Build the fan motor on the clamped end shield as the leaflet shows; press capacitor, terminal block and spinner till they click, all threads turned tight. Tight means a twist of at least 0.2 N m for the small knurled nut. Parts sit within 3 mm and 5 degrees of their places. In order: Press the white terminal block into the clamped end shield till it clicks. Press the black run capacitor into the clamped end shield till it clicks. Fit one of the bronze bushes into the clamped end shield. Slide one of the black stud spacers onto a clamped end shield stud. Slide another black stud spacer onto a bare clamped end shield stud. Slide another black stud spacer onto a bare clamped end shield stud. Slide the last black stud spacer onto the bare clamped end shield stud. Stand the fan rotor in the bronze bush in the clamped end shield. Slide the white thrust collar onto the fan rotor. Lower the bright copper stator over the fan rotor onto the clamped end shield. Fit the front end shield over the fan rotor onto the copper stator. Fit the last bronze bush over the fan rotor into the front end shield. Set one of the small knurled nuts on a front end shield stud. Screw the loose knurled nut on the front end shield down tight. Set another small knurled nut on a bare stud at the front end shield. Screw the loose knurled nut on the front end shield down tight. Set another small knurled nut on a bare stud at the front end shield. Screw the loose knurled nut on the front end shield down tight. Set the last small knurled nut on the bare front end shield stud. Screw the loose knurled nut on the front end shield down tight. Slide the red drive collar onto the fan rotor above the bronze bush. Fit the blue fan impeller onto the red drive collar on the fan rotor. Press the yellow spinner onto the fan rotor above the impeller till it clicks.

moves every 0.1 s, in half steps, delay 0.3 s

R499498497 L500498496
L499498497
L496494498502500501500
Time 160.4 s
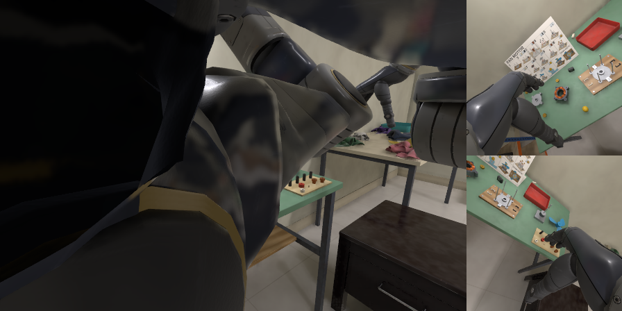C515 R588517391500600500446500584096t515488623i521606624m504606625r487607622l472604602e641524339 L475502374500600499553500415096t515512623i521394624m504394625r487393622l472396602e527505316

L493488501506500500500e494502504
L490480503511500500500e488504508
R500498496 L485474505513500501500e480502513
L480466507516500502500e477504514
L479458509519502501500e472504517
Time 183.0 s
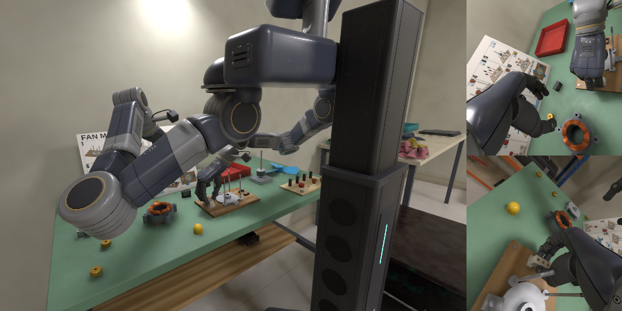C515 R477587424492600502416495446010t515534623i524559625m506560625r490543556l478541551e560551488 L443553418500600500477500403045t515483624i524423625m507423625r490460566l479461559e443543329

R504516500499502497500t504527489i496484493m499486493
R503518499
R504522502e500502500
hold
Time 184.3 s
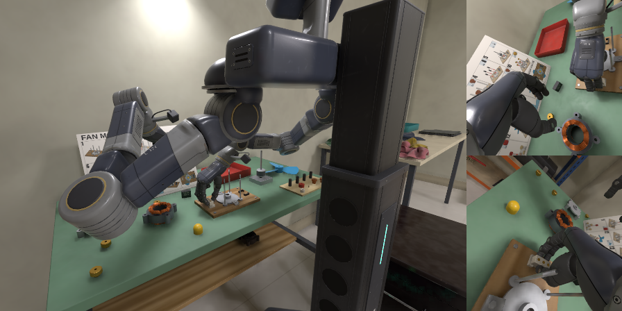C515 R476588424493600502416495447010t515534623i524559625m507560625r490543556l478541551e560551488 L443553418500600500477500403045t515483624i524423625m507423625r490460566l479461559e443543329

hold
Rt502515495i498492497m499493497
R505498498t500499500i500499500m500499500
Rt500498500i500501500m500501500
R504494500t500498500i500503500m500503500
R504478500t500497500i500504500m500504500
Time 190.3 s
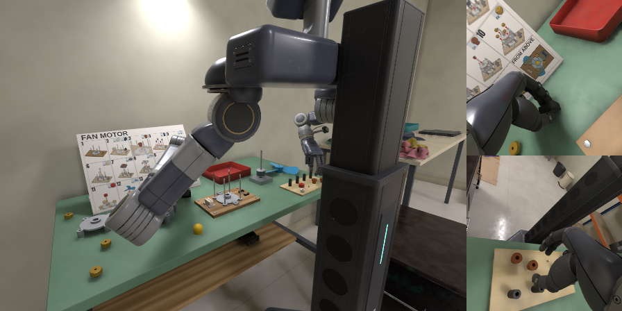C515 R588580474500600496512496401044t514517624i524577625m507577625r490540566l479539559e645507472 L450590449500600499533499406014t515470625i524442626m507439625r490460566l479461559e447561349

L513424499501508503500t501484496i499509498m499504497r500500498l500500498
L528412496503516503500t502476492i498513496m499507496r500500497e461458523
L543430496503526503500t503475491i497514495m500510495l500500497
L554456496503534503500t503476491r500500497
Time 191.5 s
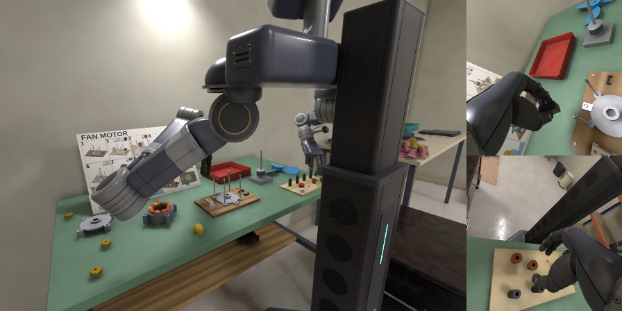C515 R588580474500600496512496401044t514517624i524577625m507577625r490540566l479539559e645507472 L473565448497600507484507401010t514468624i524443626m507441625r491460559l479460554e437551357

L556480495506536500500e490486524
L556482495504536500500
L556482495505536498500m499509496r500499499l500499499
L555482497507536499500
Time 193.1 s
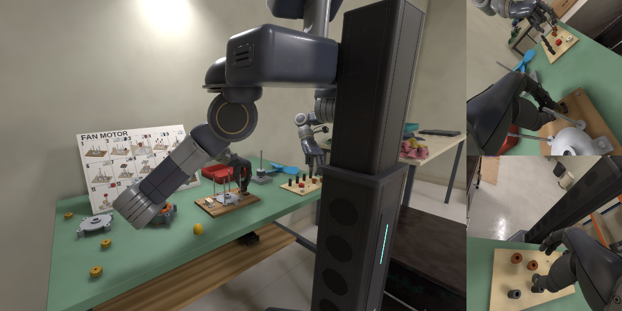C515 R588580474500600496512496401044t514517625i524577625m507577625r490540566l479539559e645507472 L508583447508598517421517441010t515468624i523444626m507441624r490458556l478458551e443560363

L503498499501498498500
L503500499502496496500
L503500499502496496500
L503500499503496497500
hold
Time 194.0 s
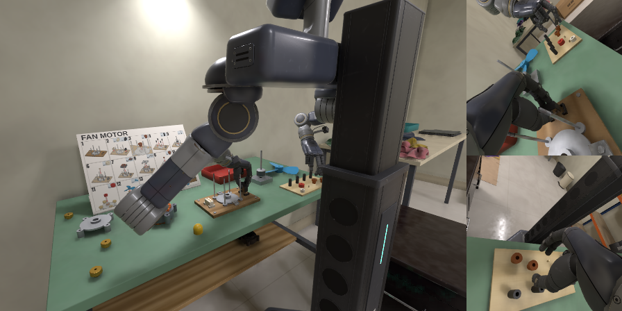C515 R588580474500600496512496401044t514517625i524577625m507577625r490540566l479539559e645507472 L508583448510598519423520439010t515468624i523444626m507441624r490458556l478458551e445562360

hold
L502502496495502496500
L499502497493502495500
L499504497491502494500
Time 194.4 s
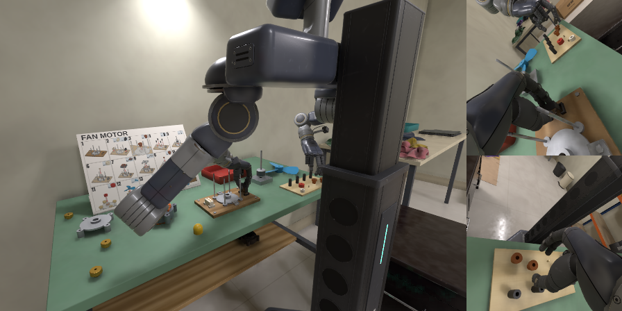C515 R588580475500600496512496401044t514517625i524577625m507577625r490540566l479539559e645507472 L508584447511598518423520439010t515468624i523443626m507442625r490457556l478458551e446562360

L496504498491502494500
L496502498494502498500
L496502498497500503500
L500502500493500508500
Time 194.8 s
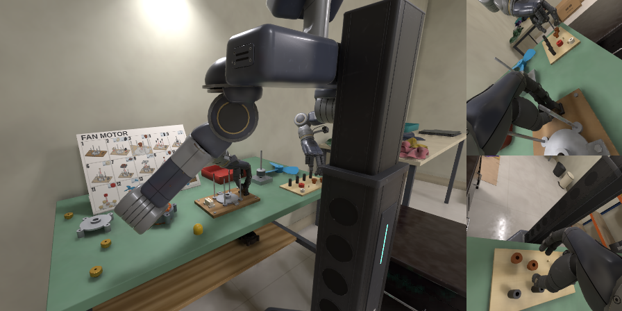C515 R588580475500600496512496401044t514517624i524577625m507577625r490540566l479539559e645507472 L508585447515598513423520439010t515468624i523443626m507442625r490457556l478458551e445561361

L504504502490500513500
L503504503490500515500
L503502503492500514500
L503504503494500510500
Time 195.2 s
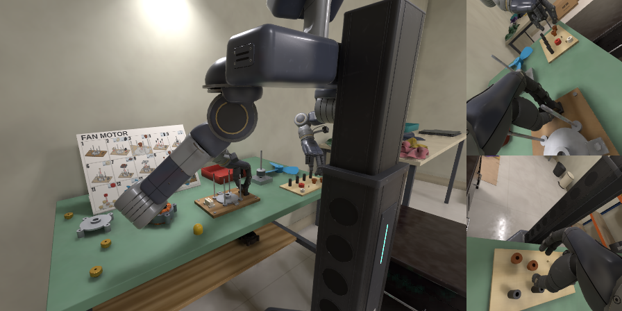C515 R588580474500600496512496401044t514517624i524577625m507577625r490540566l479539559e645507472 L508585447512599508422514439010t516468625i523443626m507442625r490457556l478458551e444560364

L501506503495500507500
Lt502477491i498516493m499506497
hold
hold
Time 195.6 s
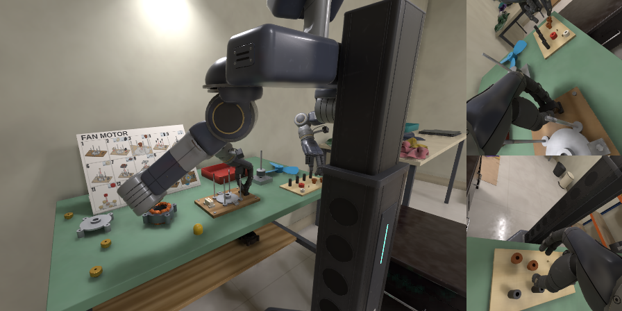C515 R588580474500600496512496401044t514517625i524577625m507577625r490540566l479539559e645507472 L509586448503600501421503438010t516468625i523443626m507442625r490457556l478458551e441557373

L497512501501498498500t502471488i496518492m499509496
L497518501500500496500t503470487i495519491
L496522498498500495500t503469487
L496526500498500495500
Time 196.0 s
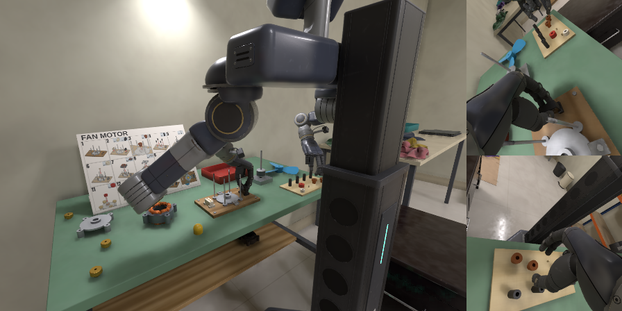C515 R588580474500600496512496401044t514517624i524577625m507577625r490540566l479539559e645507472 L509586448502600501422502438010t516468624i525444626m506442624r490457556l478458551e441556374

L497520501i501518493m500512494
L497520501
hold
hold
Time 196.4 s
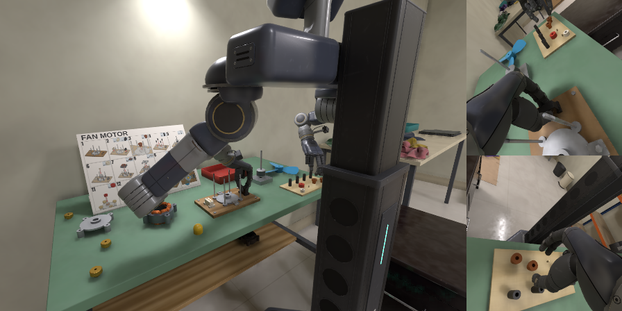C515 R588580474500600497512497401044t514517625i524577625m507577625r490540566l479539559e645507472 L509587448507600500422505438010t514468624i518443625m505442624r490457556l478458551e442558372

L502512496
L502504496
L502498496
L502494496
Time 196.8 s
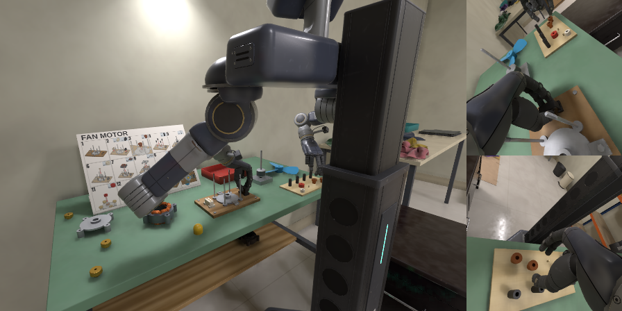C515 R588580474500600496512496401044t514517624i524577625m507577625r490540566l479539559e645507472 L508587448506600500422505438010t517468624i526444626m506443624r490457556l478458551e442558372

L502494496
hold
hold
R499514493t501505500i500495500m500495500 L502496496t501483495i497508497m500506497
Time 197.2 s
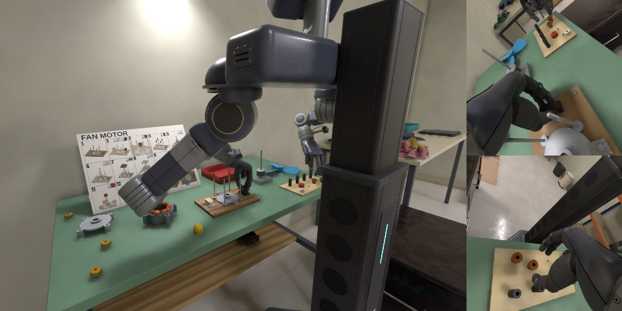C515 R588580475500600496512496401044t514517624i524577625m507577625r490540566l479539559e645507472 L508587448506600499422504438010t517468624i526444626m506442624r490457556l478458551e442558373

R500530489 L502498496t501500500i500499500m500501500
R500534489t500505500i500495500m500495500 Lt500501500i500498500m500499500
R500530494t500505500i500495500m500495500 L502496496t500502500i501497500m500497500
R499522497t500504500i500495500m500495500e495510507 L499480497t500503500i500497500m500496500
R501516498t500504500i500495500m500495500e495502507 L497460497t500507500i500489500m500492500r500501502l500501501
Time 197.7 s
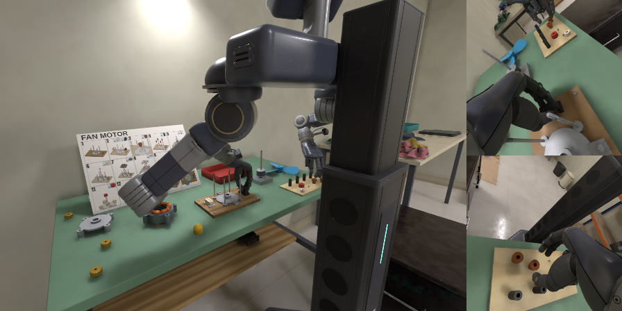C515 R588583474500600496512496401037t515521625i524573625m507573625r490540566l479539559e645509472 L508587448506600500422505438012t517469625i526443626m506442625r490457556l478458551e442558373

R501508498t500505500i500495500m500495500e496500505 L489436491498502499500t499514499i500483499m500484500r500500504l501502505
Rt500505500i500495500m500495500e497502503 L473424482496506498500t499520499i500478499m500478500r500501504l500501503
Rt500505500i500494500m500495500 L446440467494514498500t499523500i498476500m500475501r500503504l501502505
Rt500505500i500494500m500495500 L420466452493520497500t500522501i498475500m500474500r500502504l500500503
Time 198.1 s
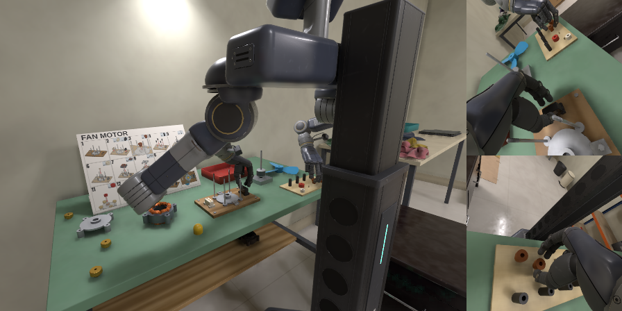C515 R588588473500600496512496401026t515526625i524567625m507567625r490540566l479539559e645512473 L508582448506600500422505438021t516473625i526438626m506437625r490457556l478458551e441556374

Rt500500499i499499500m500494500 L408490445491524496500t500520499i498482500m500478500r500501505e488484439
Rt500505499i499498499m500498499 L404506444489524495500l500500502e492486441
Rt501510497i499496498m499498498r500500498l500500498 L403514446488524497500t500506498i499494498e494488450
R501496498t501511497r500500497l501500497 L403516446488526497500e496486462
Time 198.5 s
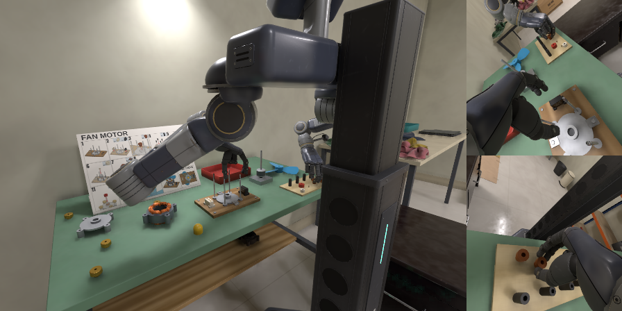C515 R588589473500600496512496401017t515530625i525561626m507562626r490540566l479539559e645512473 L497570442508600495416504445078t515500625i525407626m506407626r490460562l479460557e436550370

R501478498m500496498 L404516444487526499500i500497499l500501501e493482469
R497458497i499495499r500500497l501501498 L404516444487524499500e485464472
R484432491t500508498m500495498r500500497l500500498 L404516444487524499500e473434472
R469418485500498500500l500500498 L404514444487526499500e469414476
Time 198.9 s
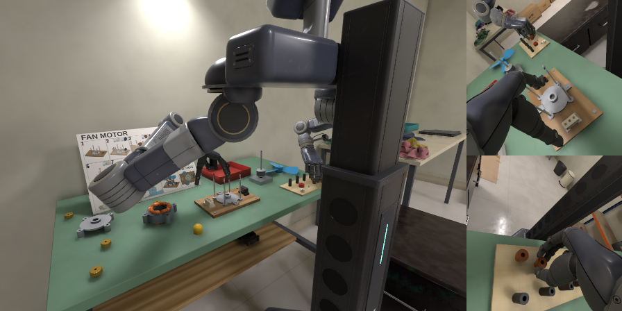C515 R588589473500600496512496401015t515531624i524561625m506561625r490540564l479539558e645511473 L477571430509599487408503462096t515512623i523395624m506394626r490460566l478460559e434547359

R440434473500494500500t500509498r500500497l500500498 L407514443489526500500l501500500e471406486
R413460465500492500500t500511497i499494498m500494498l500501498 L410514446488522502500e477414497
R400480459500492500500t500512497r500501497l500501498 L427510457490518503500e485434505
R396488458500492500500l500501498 L449506471493514501500e491452507
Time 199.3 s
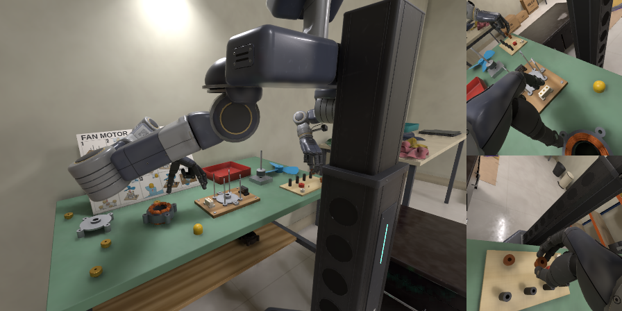C515 R585575472500600497513497401015t515531624i524561626m506561625r490540561l479540555e644505473 L456574417507597477402502480096t515512623i524394624m506394626r490460566l478461559e430534353

R397490456499490502500t501512497r500501498 L474504483e494474509
R397490456499490502500r499501498l500501499 Le498492506
R399490457499492502500
R397490456499492502500e374508544
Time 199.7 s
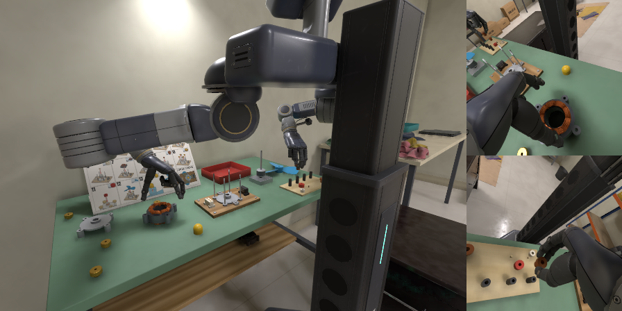C515 R564569464501600497519497402014t515531624i524560625m506561625r490541558l479541552e628505490 L439577408502595470400501493096t515512623i524394624m506394626r490460566l479461559e426519352

R397490456499492502500e369502531
R396490458499492502500e368506518 L501498498
R398490459499492502500e371502504
R401492458499492502500e376504493
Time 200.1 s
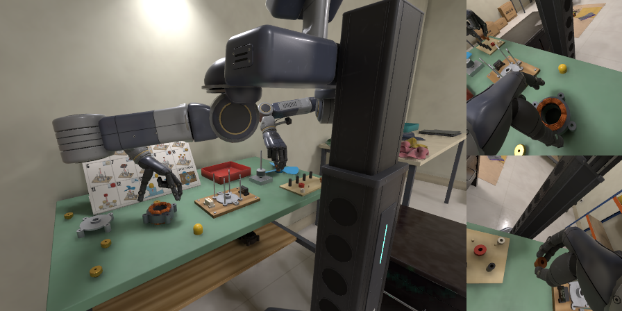C515 R541567455501600497526497404014t515531624i524560625m506561625r490542556l478542551e601507503 L438577407502595469400500494096t515512623i524394624m506394626r490460566l479461559e426518352

R400490459499492502500e381504480
R400492459501490503500e382502472
R403504458501490503500e392510463
R412522462499492502500e403516458
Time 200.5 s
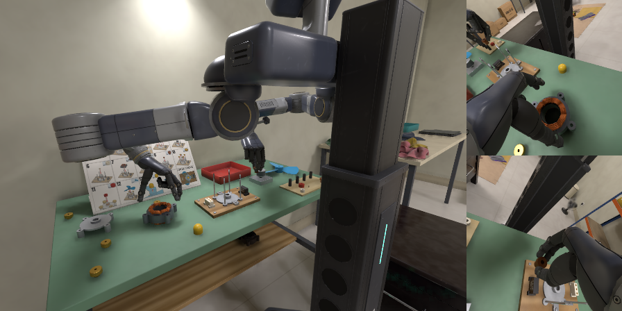C515 R518565446502600497532496405014t515532624i524560625m506561625r490542556l478542551e573507504 L438577407502595469400500494096t515512623i524394624m506394626r490460566l479461559e426517352

R439556475e434534467 Le500506500
R470578488501498503500e467538480
R493572497
R502548501
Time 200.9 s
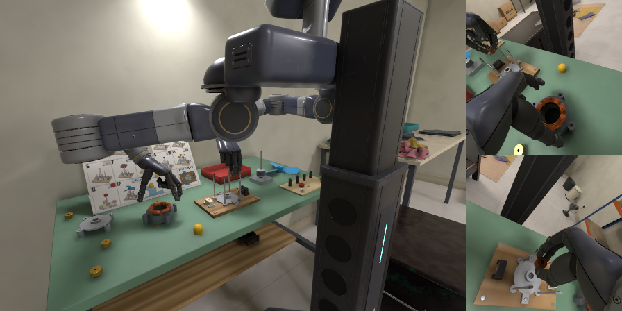C515 R496566437502600497539496408014t515532624i524560625m506561625r490542556l478542551e549509496 L438577407502595469400500494096t515512623i524394624m506394626r490460566l479461559e426518352

R504524502
R503508499500500500500
hold
hold
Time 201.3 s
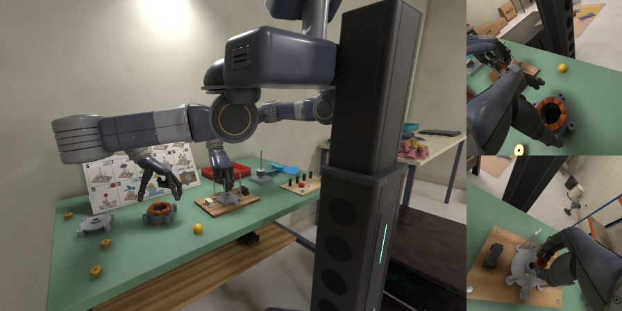C515 R492581436501600497540497408014t515532624i524560625m506561625r490542556l478542551e544517493 L438577407502595469400500494096t515512623i524394624m506394626r490460566l479461559e426518352

R504498502
hold
R504498502
R506496502 L504500502
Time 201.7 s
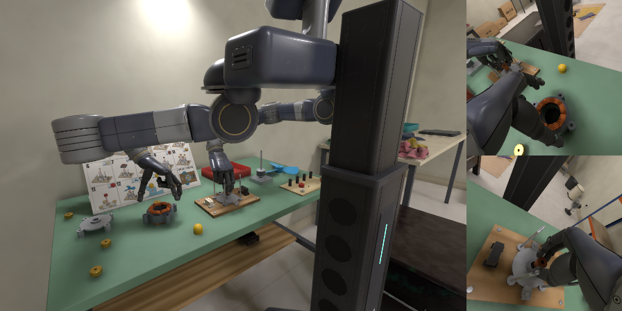C515 R492582435502600497540497408014t515532624i524560625m506561625r490542556l478542551e543518493 L438577407502595469400500494096t515512623i524394624m506394626r490460566l479461559e426518352

hold
L504498500
L504498500
hold
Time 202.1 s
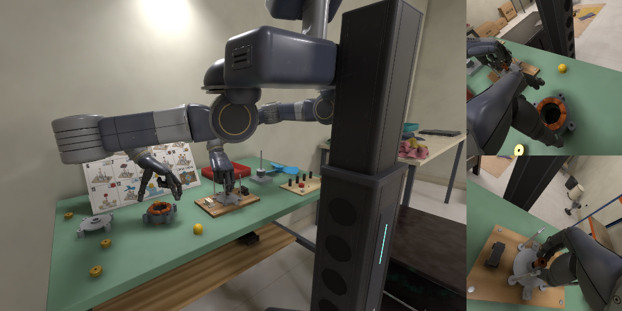C515 R492582436502600497540497408014t515532624i524560625m506561625r490542556l478542551e544517493 L438577407502595469400500494096t515512623i524394624m506394626r490460566l479461559e426518352

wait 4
Rt502512497i498494498r500501499
hold
hold
hold
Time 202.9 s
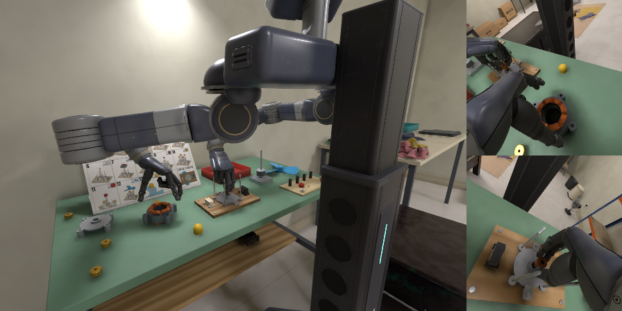C515 R492581436502600497540497408014t515532624i524560625m506561625r490542556l478542551e544517494 L438577407502595469400500494096t515512623i524394624m506394626r490460566l479461559e426518352

R504502502
R506506502
R504508502
R502508501
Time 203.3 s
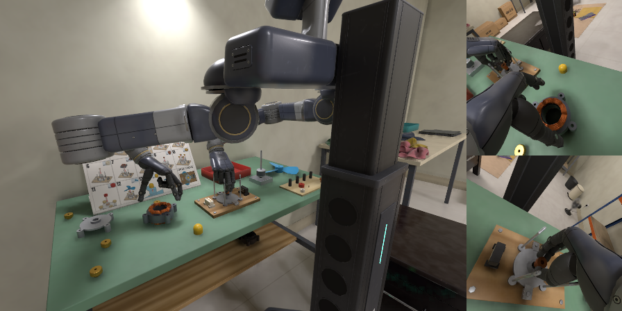C515 R492581436502600497540497408014t516531625i524561625m506561625r490543556l478542551e544517494 L438577407502595469400500494096t515512623i524394624m506394626r490460566l479461559e426518352

R503506499
R503506499
hold
hold
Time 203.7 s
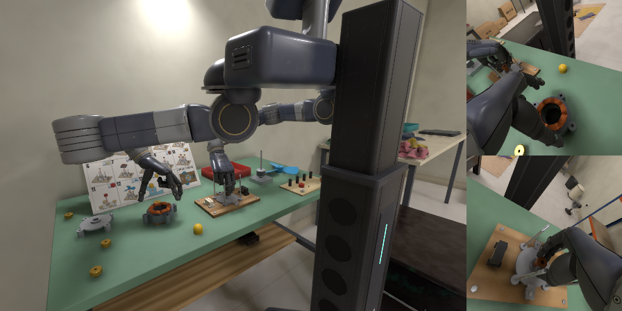C515 R493583436502600497540497408014t516531625i524561625m506561625r490543556l478542551e544518494 L438577407502595469400500494096t515512623i524394624m506394626r490460566l479461559e426518352

hold
hold
hold
hold
hold
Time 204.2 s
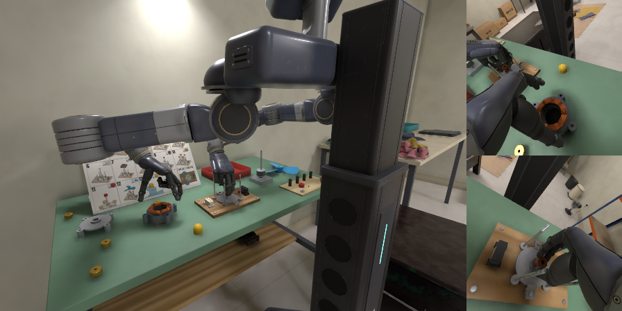C515 R492584436501600497540497408014t516531625i524561625m506561625r490543556l478542551e544519493 L438577407502595469400500494096t515512623i524394624m506394626r490460566l479461559e426518352

Rt500512496
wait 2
R503502499
R499502497
hold
R503500497
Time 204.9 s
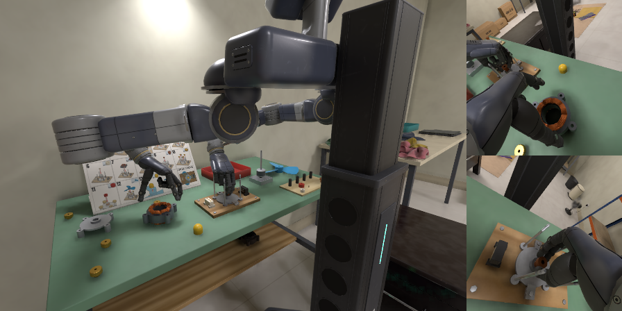C515 R492584436501600497540497408014t515532624i524561625m506561625r490543556l478542551e544519493 L438577407502595469400500494096t515512623i524394624m506394626r490460566l479461559e426518352

R508500497
R509498499
R507498503
R505498504e500496500
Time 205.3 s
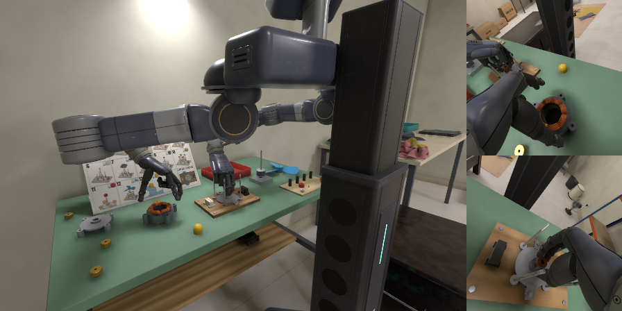C515 R492584436502600497540497408014t515532624i524561625m506561626r490543556l478542551e544519493 L438577407502595469400500494096t515512623i524394624m506394626r490460566l479461559e426518352

R503498503e498494499
R500500504e498498499
R498500504e498500499
R497498501
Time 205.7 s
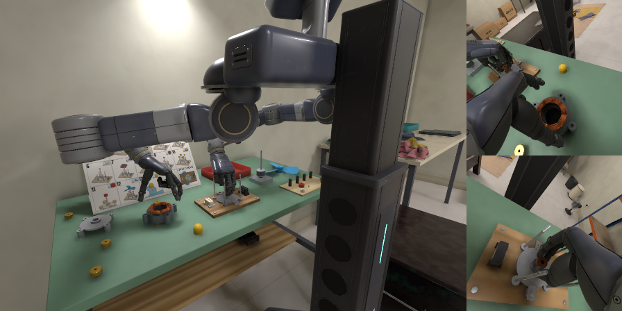C515 R493584436502600497540497408014t515532624i524561625m506561626r490543556l478542551e545519494 L438577407502595469400500494096t515512623i524394624m506394626r490460566l479461559e426518352

R498498499t500511497i499494498m500493497
R499498497
R501500498
R504500500
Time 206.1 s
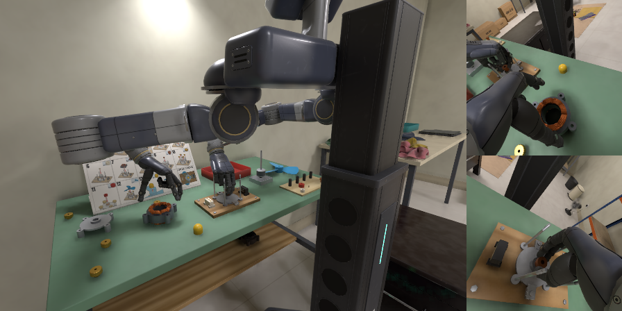C515 R492584436502600497540496408014t515532624i524561625m506561626r490543556l478542551e544518493 L438577407502595469400500494096t515512623i524394624m506394626r490460566l479461559e426518352

hold
R504502500
hold
hold
